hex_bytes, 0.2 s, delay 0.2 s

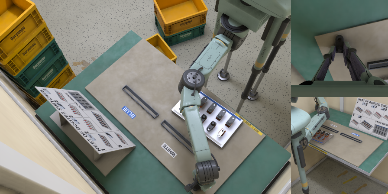R 128 1343 237, 0 100 0, -52 0 85, 22. Base. Camera 1376, -7 90 44, 100 8 0

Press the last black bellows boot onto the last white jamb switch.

79D8536B58048017ABE58800800800
